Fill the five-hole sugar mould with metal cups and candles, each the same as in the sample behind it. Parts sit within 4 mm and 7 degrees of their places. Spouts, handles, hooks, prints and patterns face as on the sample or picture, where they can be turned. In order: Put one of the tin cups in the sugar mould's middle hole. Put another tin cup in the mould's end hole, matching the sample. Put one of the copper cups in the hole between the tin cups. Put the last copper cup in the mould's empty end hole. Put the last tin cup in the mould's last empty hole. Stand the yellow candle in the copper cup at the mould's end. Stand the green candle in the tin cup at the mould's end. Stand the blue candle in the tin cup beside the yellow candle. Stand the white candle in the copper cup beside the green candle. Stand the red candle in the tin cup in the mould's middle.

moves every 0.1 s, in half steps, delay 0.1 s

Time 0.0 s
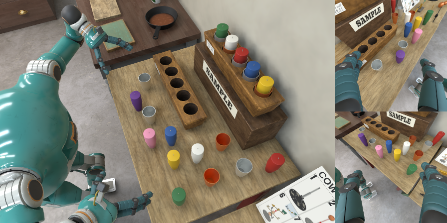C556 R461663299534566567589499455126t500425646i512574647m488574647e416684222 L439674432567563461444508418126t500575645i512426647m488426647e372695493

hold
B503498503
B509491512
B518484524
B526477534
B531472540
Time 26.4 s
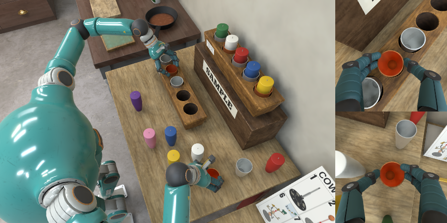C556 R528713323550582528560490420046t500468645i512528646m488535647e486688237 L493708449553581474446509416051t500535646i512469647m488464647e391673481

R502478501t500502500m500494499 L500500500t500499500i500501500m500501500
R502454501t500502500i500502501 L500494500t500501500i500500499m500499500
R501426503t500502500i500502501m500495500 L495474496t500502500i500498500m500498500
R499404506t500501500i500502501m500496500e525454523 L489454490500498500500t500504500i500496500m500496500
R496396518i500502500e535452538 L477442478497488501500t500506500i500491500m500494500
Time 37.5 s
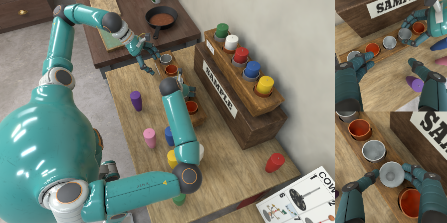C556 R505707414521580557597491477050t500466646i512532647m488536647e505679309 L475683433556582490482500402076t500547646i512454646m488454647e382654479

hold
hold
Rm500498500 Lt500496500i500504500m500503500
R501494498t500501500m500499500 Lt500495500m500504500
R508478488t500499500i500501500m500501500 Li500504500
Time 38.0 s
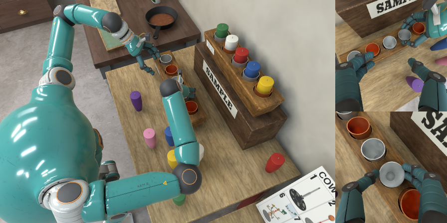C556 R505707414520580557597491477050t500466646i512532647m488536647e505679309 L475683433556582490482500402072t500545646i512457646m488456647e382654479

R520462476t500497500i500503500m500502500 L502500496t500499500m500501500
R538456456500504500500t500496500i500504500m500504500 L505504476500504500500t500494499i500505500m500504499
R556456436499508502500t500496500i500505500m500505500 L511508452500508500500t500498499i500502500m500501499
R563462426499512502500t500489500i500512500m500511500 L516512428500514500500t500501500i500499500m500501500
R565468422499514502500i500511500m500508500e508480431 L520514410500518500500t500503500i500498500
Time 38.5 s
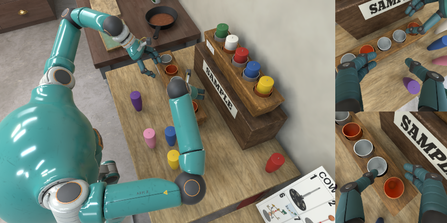C556 R517696400523580555596492472063t500460646i512538647m488542647e507674297 L477685423556582486476500403064t500541645i512460646m488459646e394661481

R564474424500516504500m500505500e504482434 L520516404501520503500
R564474424500516504500e501486436 L520516401501524503500
R565478422501518503500e497488439 L520516401500526500500
R567476423501518503500 L520516404500526500500
R564476424500518504500 L520516405500526500500
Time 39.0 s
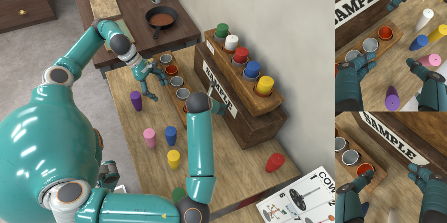C556 R534688378529580552590495457076t500452646i512546647m488546647e507670279 L482689396551582475455500411067t500543645i512459646m488458647e423670473

R564478424500518504500 L520518404500528500500
R565478422501518503500 L520516404500528500500
R565478422499518502500 L520516404500528500500
R565478422499518502500 L520516404500526500500
R567480423501516503500e490482464 L520516404500526500500
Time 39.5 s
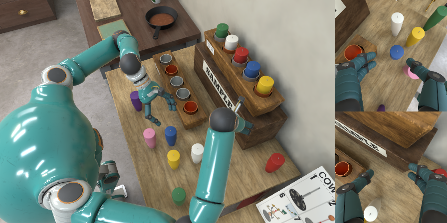C556 R552682356535581547582498442076t500452646i512546647m488546647e504667267 L488694369542583463434500425067t500543645i512459646m488458647e445675457

R564486424501514503500 L520516405498524499500
R561492427499512502500 L520518405498520499500
R546508444499508502500 L518518414500516500500
R529520465 L517516426500514500500
R514516484 L511512448
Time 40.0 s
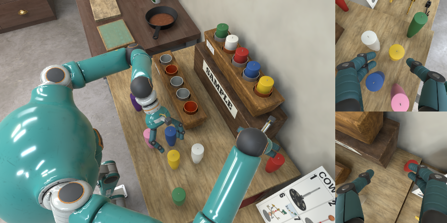C556 R567683339537582544576500436076t500452646i512546647m488546647e502666261 L493699343534583455421500439067t500543645i512459646m488458647e458678438

L506510468
L503506484498502499500
L502504492
L502502496500500500500
hold
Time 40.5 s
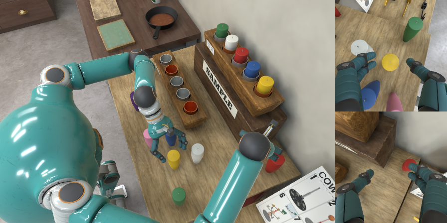C556 R567683339537582544576500435076t500452646i512546647m488546647e502666260 L493700340534583455420500440067t500543645i512459646m488458647e460679434

hold
hold
L499522502t500495500i500505500m500505500
L498542504
L498546504t500495500i500505500m500505500
L501536503t500495500i500505500m500505500
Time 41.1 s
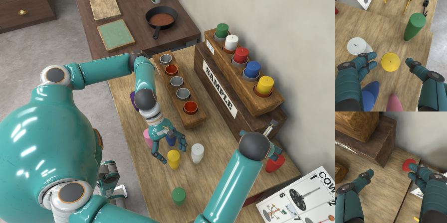C556 R567683339537582544576500436076t500452646i512546647m488546647e502666260 L493706340534583455420500440060t500539645i512462646m488462647e459683435

L499520502t500495500i500505500m500505500
Lt500495500i500505500m500505500
Lt500495500i500505500m500505500
L500500500t500495500i500505500m500506500
Lt500495500i500505500m500506500
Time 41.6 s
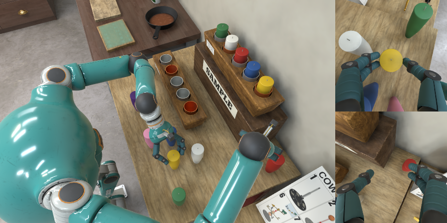C556 R567683339537582544576500436076t500452646i512546647m488546647e502666260 L493709340534583455420500440045t500531645i512470647m488469647e458685436

Lt500495500i500505500m500506500
Lt500499500i500501500m500501500
L500496500t500495499i500504499m500504499
L500478500t500489497i500507498m500508497
L502452501t500486496i500510497m500511497
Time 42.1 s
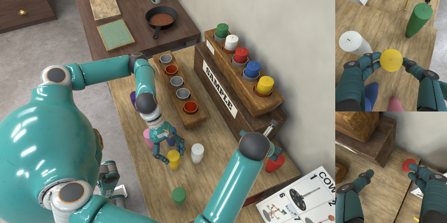C556 R567683339537582544576500436076t500452646i512546647m488546647e502666260 L493707340534583455420500440041t500530645i512472647m488472647e459683435

L504424506500494500500
L506404516500488500500t500486497i500510498m500511498
L511400534500482500500
L516410551500478500500
L522430572500476500500t500487496m500511497
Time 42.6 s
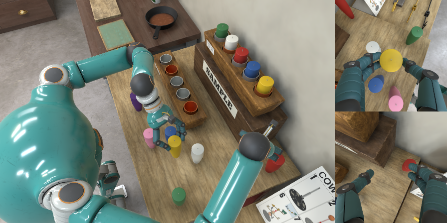C556 R567683339537582544576500436076t500452646i512546647m488546647e502666260 L496682350540583461430500429040t500529645i512472646m488472647e459668437

L528452588502474501500
L532474597502472501500
L533490599500472500500
L532500601500472500500
L532506601502474501500
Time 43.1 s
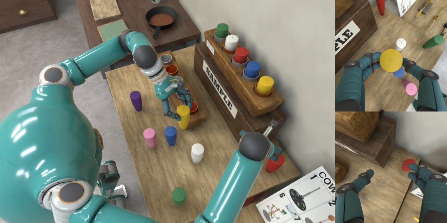C556 R567683339537582544576500436076t500452646i512546647m488546647e502666260 L505677377548583473451500413040t500529645i512472646m488472647e451665450

L531508596502478501500
L528512588500482500500
L521512565500490500500
L513512539
L507508519502498501500
